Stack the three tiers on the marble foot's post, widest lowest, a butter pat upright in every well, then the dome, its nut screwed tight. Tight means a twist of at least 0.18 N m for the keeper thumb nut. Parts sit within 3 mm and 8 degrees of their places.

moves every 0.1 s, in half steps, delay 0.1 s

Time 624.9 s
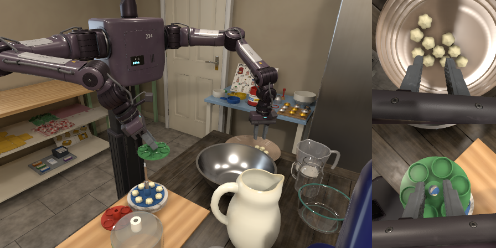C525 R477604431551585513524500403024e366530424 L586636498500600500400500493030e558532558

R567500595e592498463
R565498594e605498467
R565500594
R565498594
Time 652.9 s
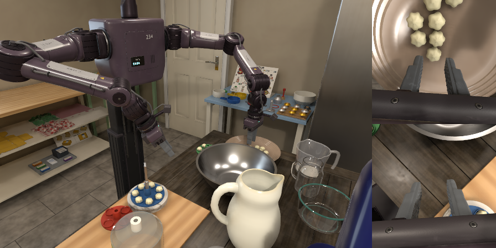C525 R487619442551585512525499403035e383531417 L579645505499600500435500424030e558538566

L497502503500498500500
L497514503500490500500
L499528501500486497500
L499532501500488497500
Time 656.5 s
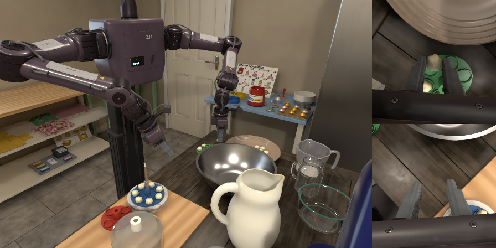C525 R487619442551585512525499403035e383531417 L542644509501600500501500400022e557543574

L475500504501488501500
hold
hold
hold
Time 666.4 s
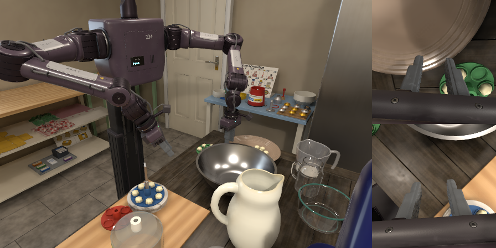C525 R487619442551585512525499403035e383531417 L555644504500600500431500428030e558539569

L607502512501522499500
L601500509499520499500
L580500509500516500500
L557498507500512500500
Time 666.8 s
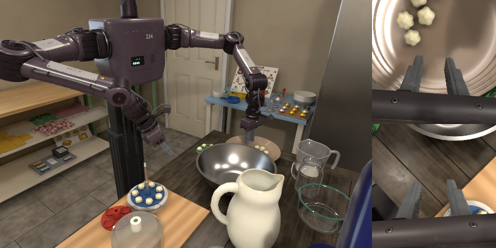C525 R487619442551585512524499403035e383531417 L580645506500600500420500440030e558537566

L527498503
L506498503
hold
hold
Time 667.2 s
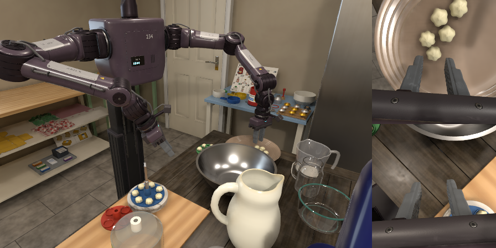C525 R487619442551585512525499403035e383531417 L588645507499600500417500444030e558537564

L496516502
L497532503
L499532501
L497524500499500499497
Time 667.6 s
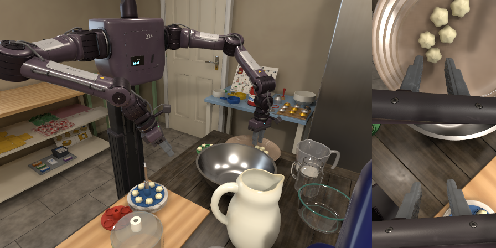C525 R487619442551585512524499403035e383531417 L588649507500600500417500444030e558539563

L497514503499500499496
L497504503
L499500501500500500497
hold
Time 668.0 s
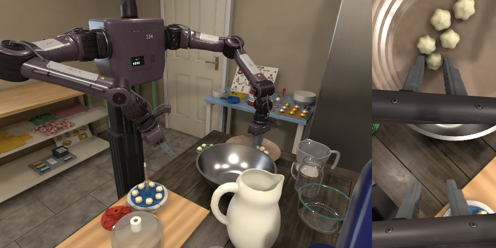C525 R487619442551585512525499403035e383531417 L588652507500600500417500444026e558541562

L497498500500500500497
hold
hold
hold
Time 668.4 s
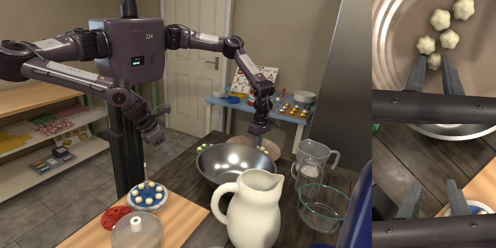C525 R487619442551585512524499403035e383531417 L588653507500600500417500444022e558541562

L497474503
L492452500501502499500
L470454497501508499500
L443466491500516500500
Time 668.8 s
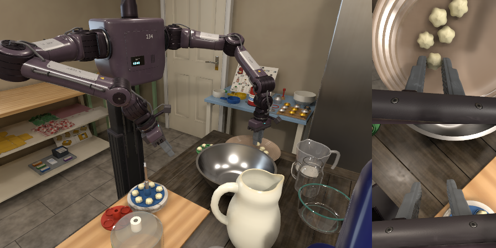C525 R487619442551585512525499403035e383531417 L586646506501600500416501445022e558538564

L419482484500524500500
L402496479500530500500e501492487
L397502478500530500500
L396502479501532501500
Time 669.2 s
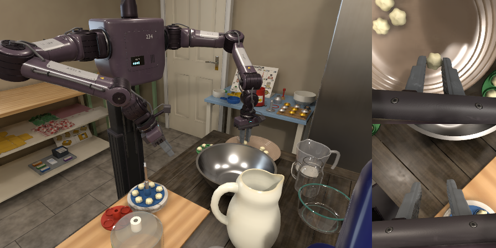C525 R487619442551585512525499403035e383531417 L568643502501600500407501462022e558535566

L396502479501532501500
L397502478500530500500
L399502479499530501500
L405502482499528501500
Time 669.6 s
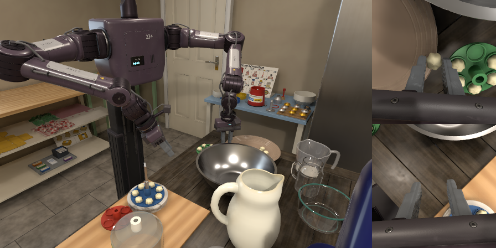C525 R487619442551585512525499403035e383531417 L545644497501600500401501486022e558536560

L425502487500522500500
L449500490500516500500
L474500495
hold
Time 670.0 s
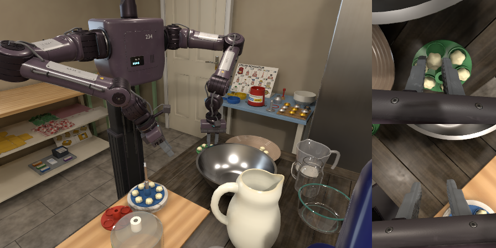C525 R487619442552585512525499403035e383531417 L530644494501600500400501501022e557538553

hold
hold
hold
hold
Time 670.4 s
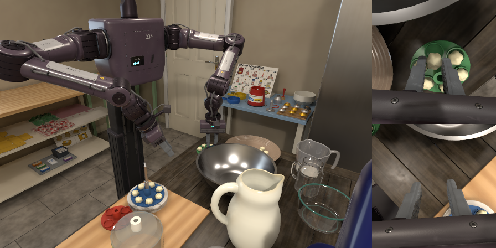C525 R487619442551585512525499403035e383531417 L530645494500600500400500501022e557538552

L499512504
L499526504
L499530504500502500500
L500526503
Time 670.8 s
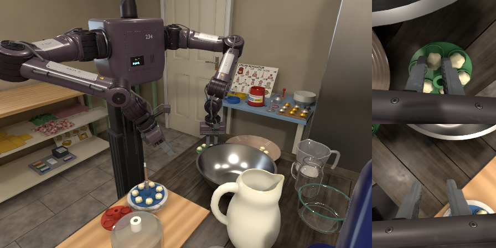C525 R487619442551585512525499403035e383531417 L530649494500600500400500501022e556540552

L499520501500500500500e495506485
L499514501500500500505
L500506500
hold
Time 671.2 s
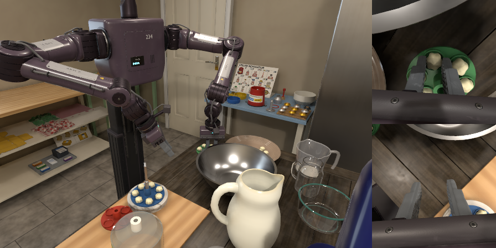C525 R487619442551585512524499403035e383531417 L530653494500600500400500502022e556541550

hold
hold
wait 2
R513500524500502500500 L500474503
R531500549500504500500 L503448503
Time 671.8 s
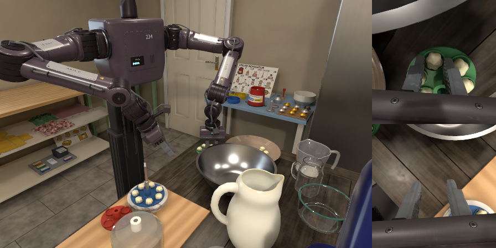C525 R487619442551585512524499403035e383531417 L530653494500600500400500502027e556541550

R546498571500506500500 L516430504
R558498584500506500500 L536424506500498500504
R561498593500508500500 L567444508500496500500
R564498593500508500500e619512505 L591474511501496501500
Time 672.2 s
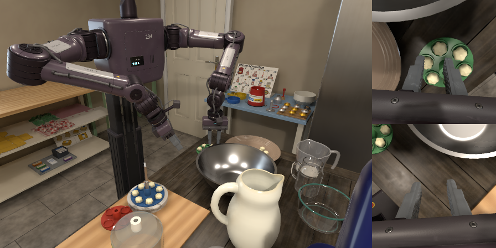C525 R496620456552585511521500402035e399533415 L534639494501600500400501501027e557534555

R562498591500508500500e621510514 L602492511501496501500
R560498591500508500500e620512527 L604500509500494500500
R558498590500506500500 L602502508
R557502592500506500500 L601500509499496499500
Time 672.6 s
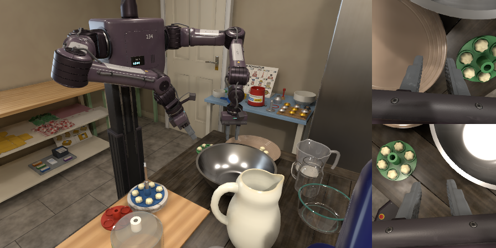C525 R511619476552585508515500401035e425536418 L556636496500600500400500497031e558531561

R557510589499508499500 L599498508500494497500
R551528583499508499500 L594500508501494499500
R540554565 L574500506
R527576544500502500500 L550500503
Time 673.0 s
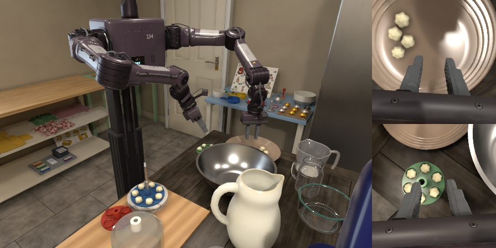C525 R524623496553585504509500400035e449542431 L579636498500600500400500494031e558531560

R512572522501502499500 L523498499
R499554504
R494528497 L494496500499498499500
hold
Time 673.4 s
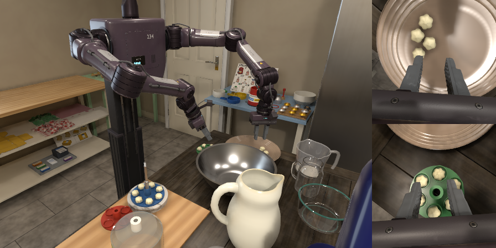C525 R529638502553585504507500400035e454551439 L587637498500600500400500493031e558532558

R497500500 L497498503
hold
hold
hold
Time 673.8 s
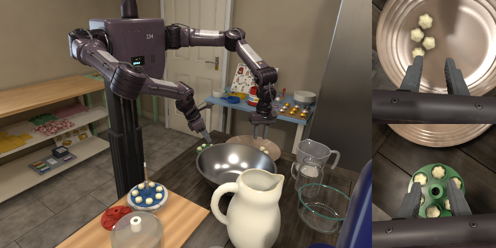C525 R528639502553585504508500400035e454552439 L587636499500600500400500492031e558532559

hold
L493498499
hold
hold
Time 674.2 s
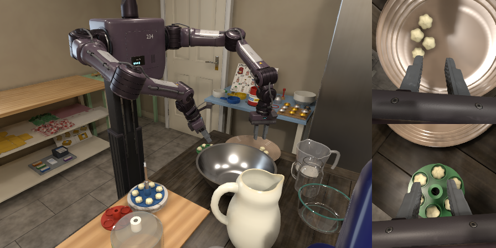C525 R528639502553585504508500400035e454552439 L586636498500600500400500492031e558532559

hold
R497514500
R497530500
R497536500
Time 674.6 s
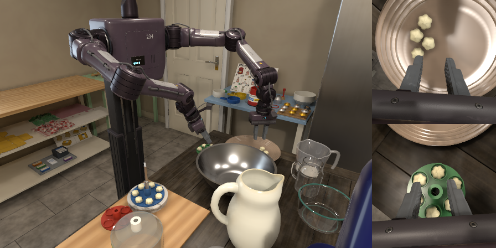C525 R528641502553585504508500400035e454552439 L586637498500600500400500492031e558532559

R497534500
R497528500e506506508
R497520500
R496512499
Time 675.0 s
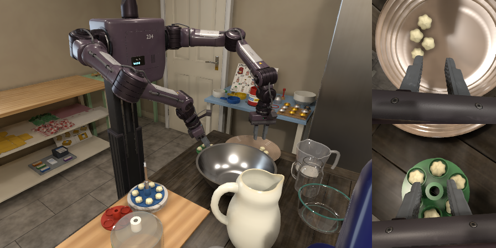C525 R529649502553585504508500400035e454555441 L586637498500600500400500493031e558532559

L497496500
hold
R497498500500500500485
hold
R499500501
hold
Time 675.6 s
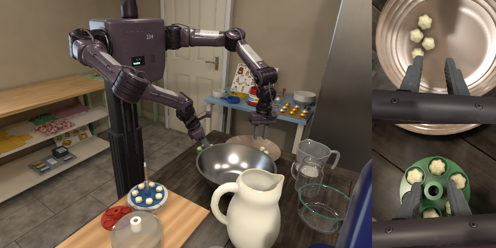C525 R528650502553585504508500400035e455555441 L586636498500600500400500492031e558532559

hold
hold
hold
hold
R496484499500500500495
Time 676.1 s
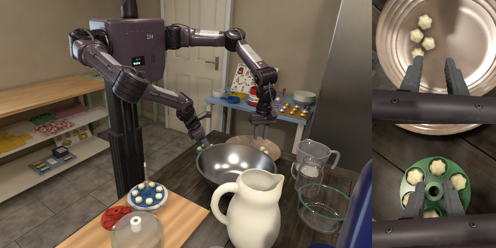C525 R529650502553585504508500400024e455556441 L586636498500600500400500492031e558532559

R496466499
R497450500
R497436500
R496420496
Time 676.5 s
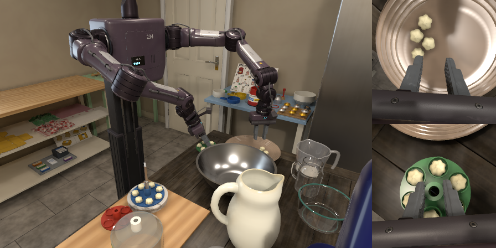C525 R528644502553585504508500400024e454553439 L586636498500600500400500492031e558532559

R491412489
R484410482
R478412474
R471418464
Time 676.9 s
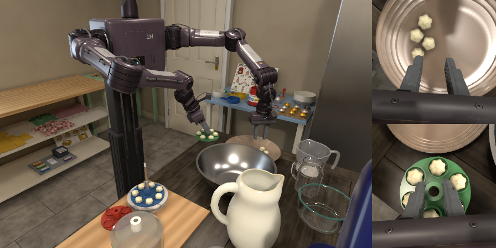C525 R527628500553585504508500400024e452545434 L586636498500600500400500492031e558532559

R463428454
R456440442
R450454434
R445466430
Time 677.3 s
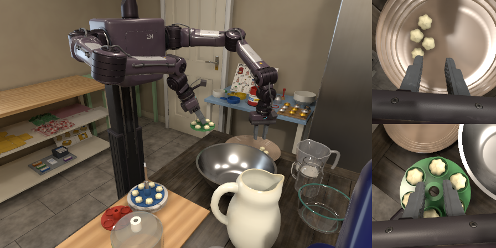C525 R521611492553585504508500400024e442536426 L586636498500600500400500492031e558532559

R444476428
R442488427e400486466
R444496425
R444498425
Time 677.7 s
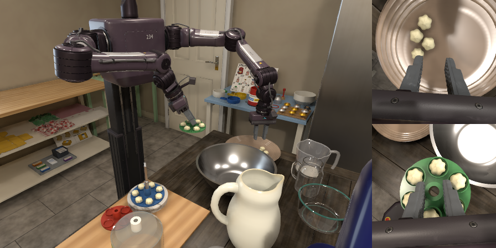C525 R507604473553585504508500400024e421532417 L586636498500600500400500493031e558532559

R441500425
R441502425
R444502425
R444502425
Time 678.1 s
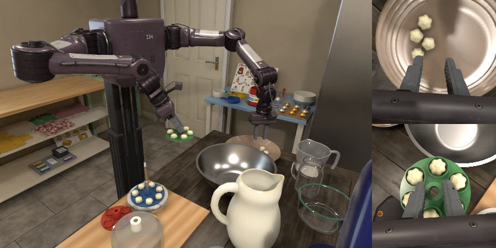C525 R495604456553585504508500400024e396532415 L586636498500600500400500492031e558532559

R444500425
R444500425
R444500425
R445500427
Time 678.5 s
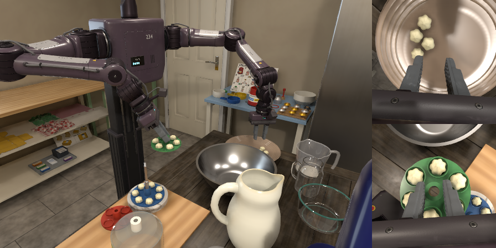C525 R484605441553585504508500400024e374532420 L586636498500600500400500492031e558532559

R448500432
R456500442
R465500453
R473500467
